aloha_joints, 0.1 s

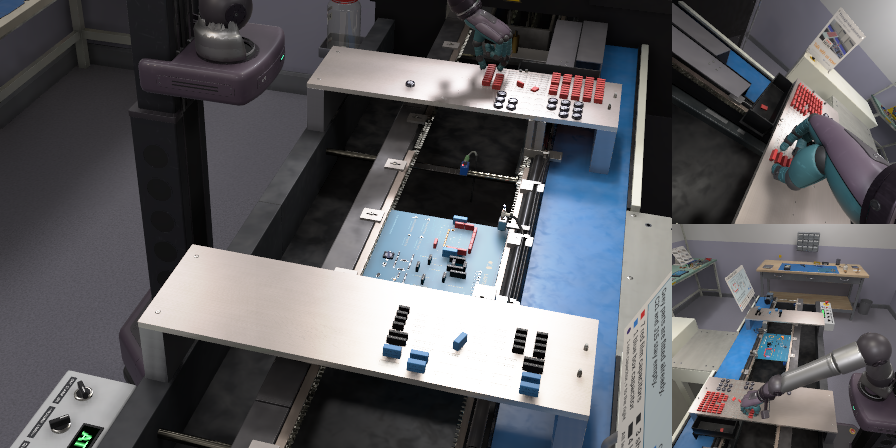R joints -45 40 -33 94 20 15 8, 625 186 262, 3 0 -100, 100 -1 3, 12, tips 15 28 124, 15 66 126, 7 43 74, -10 40 66, -21 39 60. Torso joints 744. Base. Camera 823 -1840 1196, -22 79 -57, 96 27 1
[-0.784, 0.698, -0.584, 1.637, 0.354, 0.267, 0.133, 0.12, 0.015, 0.028, 0.124, 0.015, 0.066, 0.126, 0.007, 0.043, 0.074, -0.010, 0.040, 0.066, -0.021, 0.039, 0.060, 0.744, 0.000, 0.000, 0.000]

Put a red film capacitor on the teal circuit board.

[-0.784, 0.698, -0.584, 1.638, 0.354, 0.266, 0.133, 0.07, 0.015, 0.033, 0.124, 0.015, 0.060, 0.126, 0.006, 0.043, 0.075, -0.010, 0.040, 0.066, -0.021, 0.039, 0.060, 0.744, 0.000, 0.000, 0.000]
